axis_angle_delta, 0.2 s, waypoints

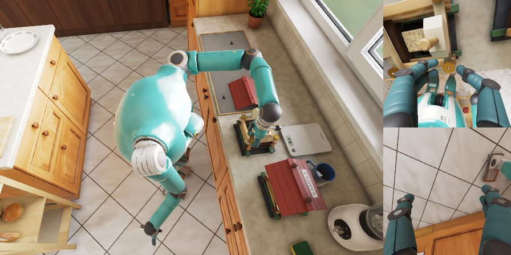R 2 -435 414, 0 0 -100, 0 100 0, 126, tips 0 -75 146, 12 74 147, -12 74 147. L 429 -13 1034, -2 7 -100, 11 -99 -7, 35, tips 0 27 145, 12 -25 147, -12 -25 146. Base. Camera 234 -480 1866, -9 49 -86, 98 18 0

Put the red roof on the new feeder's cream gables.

right position: 0.0 0.0 0.0; index: 0.0 0.0 0.0; middle: 0.0 0.0 0.0
left position: 0.2 1.3 3.4; rotation: 0.00 0.00 -1.00 3.5; thumb: 0.0 0.0 0.0; index: 0.0 0.0 0.0; middle: 0.0 0.0 0.0
base: 0.0 0.0 0.0
